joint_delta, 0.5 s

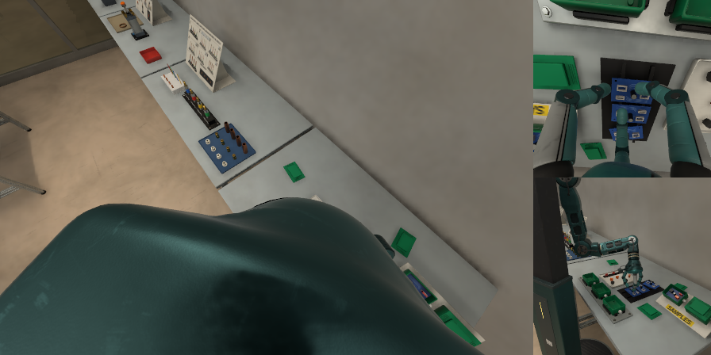R joints 55 1 102 -41 -98 -101, 197 -294 74, -1 -1 -100, 79 62 -1, 44, tips 0 -28 153, 27 15 153, -27 16 153. Torso joints 836. Base. Camera 86 26 859, 39 19 -90, 43 -90 0

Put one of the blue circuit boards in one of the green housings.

R396630321548673361476t500513498i488493498m513493498 B500500500
